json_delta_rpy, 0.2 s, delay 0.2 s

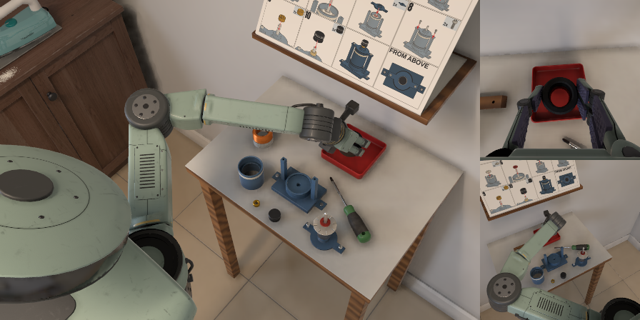R 830 -40 78, 60 -4 -80, -8 -100 0, 57. Base. Camera 140 -396 1064, 38 45 -81, 66 -74 -10

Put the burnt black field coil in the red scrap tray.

{"arm": {"position": {"x": 0.4, "y": 0.1, "z": 0.0}, "grip": 0.40}}
